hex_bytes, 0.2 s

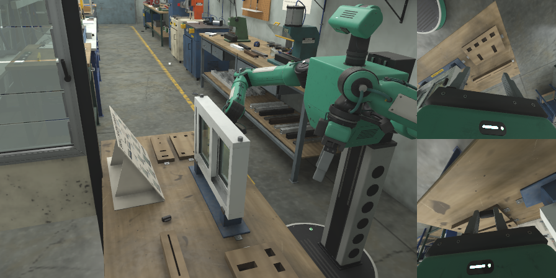R 38 710 1403, -47 88 7, -15 0 -99, 33. L 273 391 649, -23 97 -7, -38 -16 -91, 76. Base. Camera 1577, 1 44 90, 100 -2 0

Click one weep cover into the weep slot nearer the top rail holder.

8CCA3E76175080A6DFC888038048028008008004F5800800800
